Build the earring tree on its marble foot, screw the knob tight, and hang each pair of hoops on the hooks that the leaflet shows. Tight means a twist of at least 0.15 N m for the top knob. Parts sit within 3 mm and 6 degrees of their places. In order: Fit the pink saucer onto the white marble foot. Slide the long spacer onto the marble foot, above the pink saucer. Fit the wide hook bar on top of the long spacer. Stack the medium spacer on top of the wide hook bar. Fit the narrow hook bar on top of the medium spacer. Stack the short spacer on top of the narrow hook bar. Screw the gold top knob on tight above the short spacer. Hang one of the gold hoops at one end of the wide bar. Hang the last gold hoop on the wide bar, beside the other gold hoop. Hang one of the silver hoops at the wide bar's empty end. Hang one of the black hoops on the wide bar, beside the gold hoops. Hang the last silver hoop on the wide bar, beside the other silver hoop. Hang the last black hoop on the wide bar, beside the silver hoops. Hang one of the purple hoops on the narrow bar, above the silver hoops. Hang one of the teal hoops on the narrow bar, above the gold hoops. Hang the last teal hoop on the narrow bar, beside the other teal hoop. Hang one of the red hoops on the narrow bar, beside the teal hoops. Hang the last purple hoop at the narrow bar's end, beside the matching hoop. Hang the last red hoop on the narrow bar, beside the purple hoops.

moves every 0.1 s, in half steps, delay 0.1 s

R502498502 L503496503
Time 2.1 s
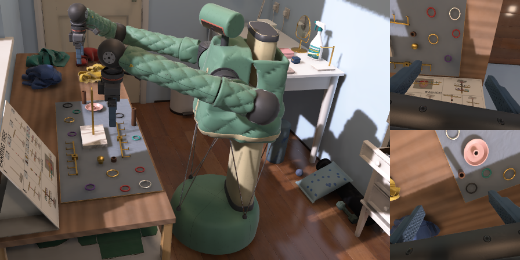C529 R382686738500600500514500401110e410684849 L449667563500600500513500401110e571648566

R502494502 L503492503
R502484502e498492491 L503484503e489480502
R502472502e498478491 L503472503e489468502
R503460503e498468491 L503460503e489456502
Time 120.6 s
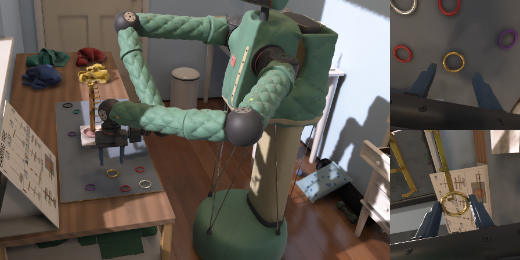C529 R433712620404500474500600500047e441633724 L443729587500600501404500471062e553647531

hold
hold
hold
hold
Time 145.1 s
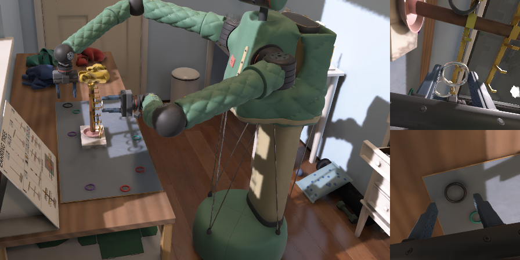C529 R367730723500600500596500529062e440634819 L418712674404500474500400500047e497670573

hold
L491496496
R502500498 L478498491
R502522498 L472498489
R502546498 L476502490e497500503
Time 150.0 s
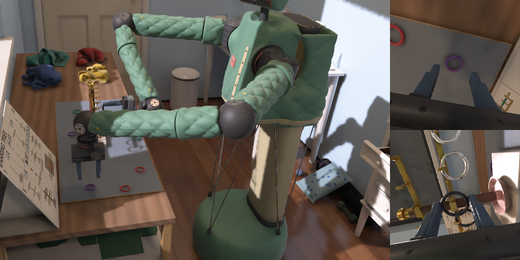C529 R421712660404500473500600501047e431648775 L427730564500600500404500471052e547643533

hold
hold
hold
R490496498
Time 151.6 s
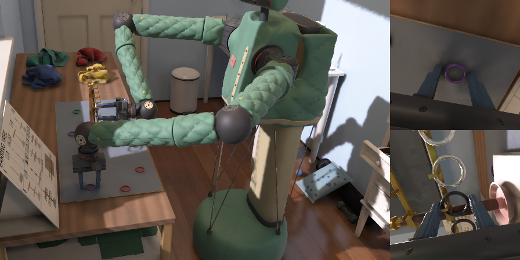C529 R415714659404499473499600500057e431649775 L427741564500600500404500471037e545648534

R505496503 L502492502
R524496510 L502470502500500502500e488490506
R545496519500500498494 L502446509499500506500
R550498532503500486500 L509430533498500518500
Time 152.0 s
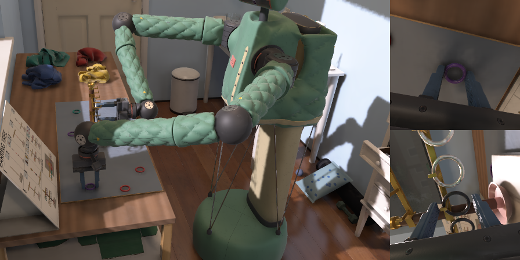C529 R417714660404500473500600500058e431649775 L427739564500600500404500471036e546647534

R539500544506502475500 L517432561495500530500
R522500556510502467500e504482563 L521434579494502536500
R508500565510502463500e508476580 L522438585495502538500
R499500567509502463500e512478589 L522446585496500536500
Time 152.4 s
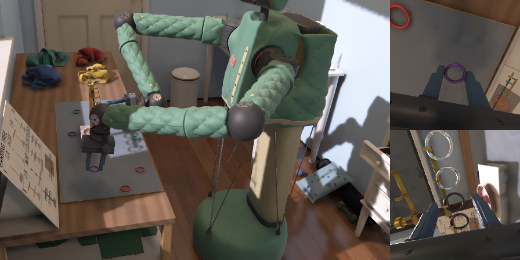C529 R425715669405516474516599505058e432648785 L430725575481598496406480472036e555642530

R497506567509500463500e516480592 L523450585496500536500e524498493
R495498569508500465500e520466591 L523440589493500537500
R496500569510500465500 L525442588493500537500
R491500568510500463500 L523444589493498537500
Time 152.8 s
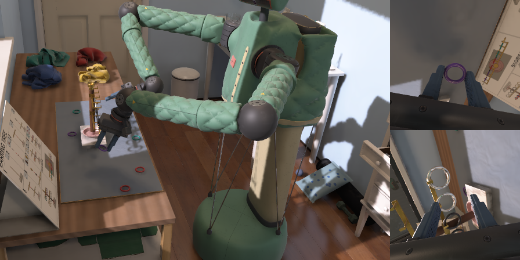C529 R424716683412542477541591511052e435641804 L435714593455589493415455473036e562640528

R483502564509500463500 L521446589492498535500
R472504561508500465500 L515448594492498535500
R462506557510500465500e527474560 L511450597491498537500
R452506547510500463500e522470540 L506454600490498537500
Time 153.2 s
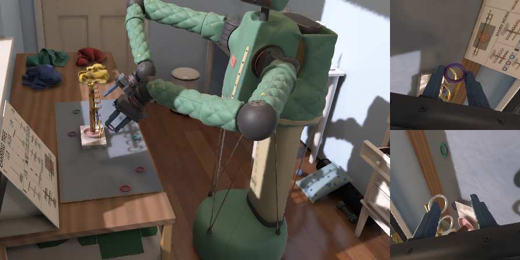C529 R422716695425563480561578516052e442636823 L439703610435575488428435475036e560641528

R449508535510500463500 L501458601488498534500
R443510526508500465500 L493466601488498534500e395514548
R440508519508500465500 L485472601488498536500e384516559
R437508516510498463500 L476478605486498536500e373524571
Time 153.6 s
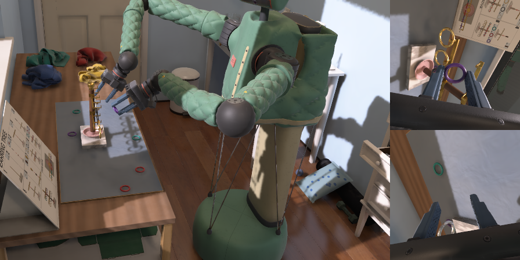C529 R409719704447583486581555521052e446630831 L439694633417552481451415481036e544643535

R440512513510498463500 L470486604486498536500e373528580
R438516510510498465500 L464492603486498536500e375532590
R439518508510498465500 L460494602486498536500e382532594
R443522507510498465500 L462494596484498533500e394530597
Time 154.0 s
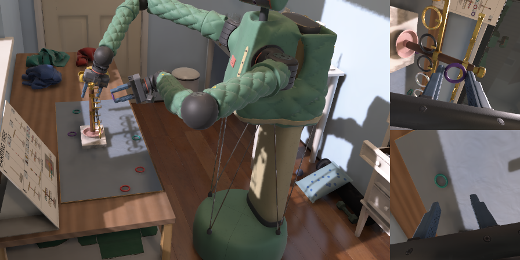C529 R397722707468594491591533525052e444629827 L433691653408530477472405488036e517647551

R448526504510498467500 L462494586485500531500e409522592
R458522503508498473500 L457492545488500524500
R471520500507498479500 L455492508494500515500
R486510499 L474494490498500508500
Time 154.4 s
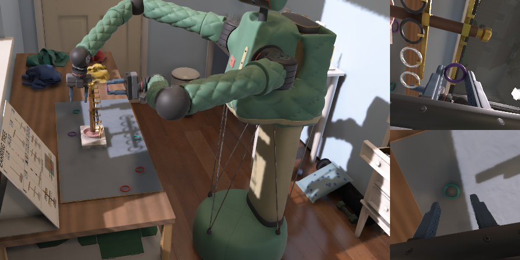C529 R383728708495600498596505528052e440633818 L423690672404503473497400499036e499651569

R498500498 L494496492
hold
R504496501500500500500
R502498500
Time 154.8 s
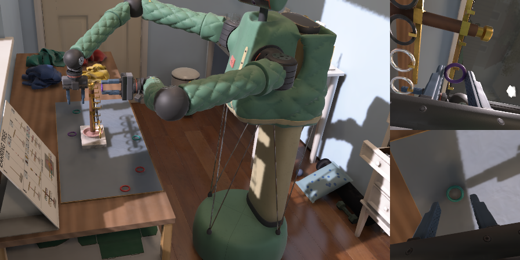C529 R381730708499600500596501529052e439635815 L419690671404500474500400500036e499651569

hold
hold
R503494497 L505496497
R503494495 L505496495
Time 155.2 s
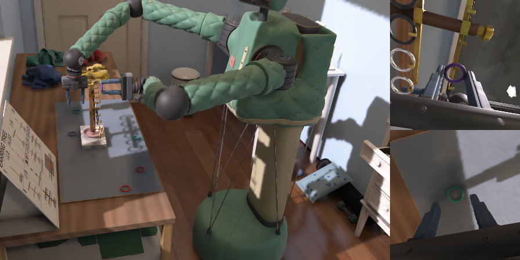C529 R381730708500600500596500529052e439635815 L419690671404500473500400500036e499652569

hold
L503498497
hold
hold
L489498495
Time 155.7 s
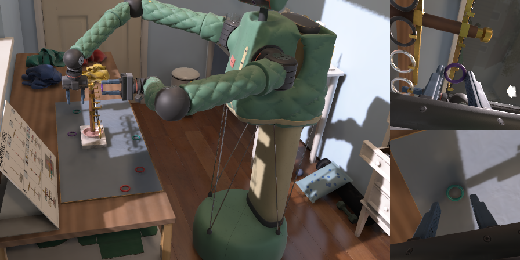C529 R381730708500600500596500529052e439635815 L419690671404500473500400500036e499652569

R502500498 L477498493e497498503
R502522498 L471500491
R502546500 L475502494
R502550500e488532473 L485510494
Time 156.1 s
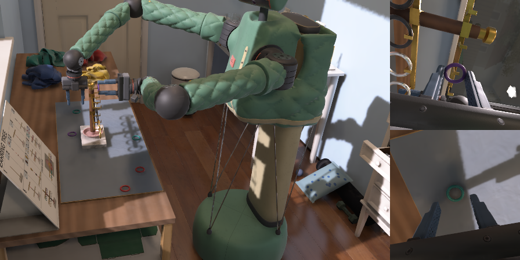C529 R381732708500600500596500529052e438636814 L414690670404500473500400500036e499651569

R502542500 L495514497
R502520498 L503510497
hold
hold
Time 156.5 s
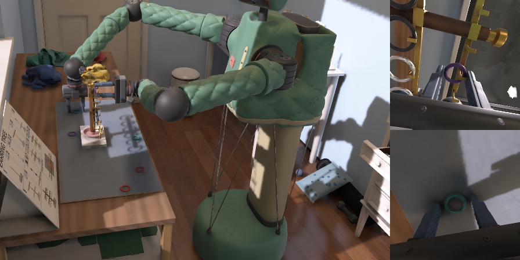C529 R381741708500600500596500529052e438640813 L412693669404500474500400500036e499652569

R502496498500500500460 L504500499500500500512
R500498498500500500460
R502498498502500500460
R502496498502500500490
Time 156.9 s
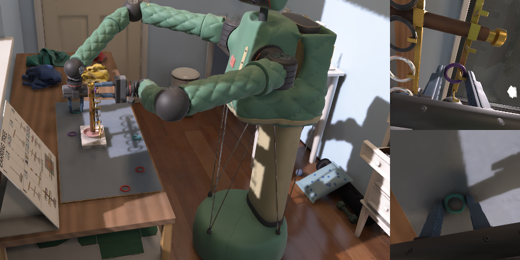C529 R381741708500600500596500529037e438640813 L412693669404500474500400501043e499652569

R504492499500500500490 L506496501
R504472499498500502490 L525496506
R509448498497500505500 L546498506500500498504e503506497
R530434495494500517500 L560504487503500486500
